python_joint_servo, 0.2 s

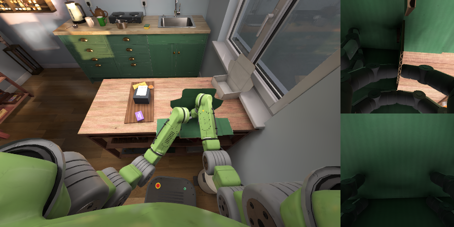R joints -8 2 40 63 139 120 51, 561 -132 800, 14 2 -99, -11 99 1, 85, tips 18 -50 147, 18 52 147, -18 49 147, -18 -50 147. L joints -32 3 19 93 130 103 93, 556 -10 850, 57 1 -82, -11 99 -6, 0, tips 18 9 131, 18 -5 130, -18 -5 129, -18 5 130. Torso joints 684. Base. Camera 100 6 1520, 57 5 -82, 9 -100 0
right.servo_j([-0.133, 0.037, 0.704, 1.098, 2.434, 2.091, 0.887])
right.gripper.move(0.085)
right.move_thumb(0.018, -0.050, 0.147)
right.move_index(0.018, 0.052, 0.147)
right.move_middle(-0.018, 0.049, 0.147)
right.move_ring(-0.018, -0.050, 0.147)
left.servo_j([-0.560, 0.048, 0.336, 1.626, 2.261, 1.805, 1.630])
left.gripper.move(0.000)
left.move_thumb(0.018, 0.009, 0.131)
left.move_index(0.018, -0.005, 0.130)
left.move_middle(-0.018, -0.005, 0.129)
left.move_ring(-0.018, 0.005, 0.130)
torso.move(0.684)
base.move(0.000, 0.000, 0.000)

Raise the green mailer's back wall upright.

right.servo_j([-0.157, 0.034, 0.676, 1.092, 2.409, 2.044, 0.923])
right.gripper.move(0.084)
right.move_index(0.018, 0.050, 0.149)
right.move_middle(-0.018, 0.050, 0.147)
left.servo_j([-0.569, 0.035, 0.333, 1.636, 2.255, 1.798, 1.647])
left.move_thumb(0.018, -0.001, 0.124)
left.move_index(0.018, 0.010, 0.119)
left.move_middle(-0.018, 0.009, 0.120)
left.move_ring(-0.018, -0.010, 0.120)
torso.move(0.682)
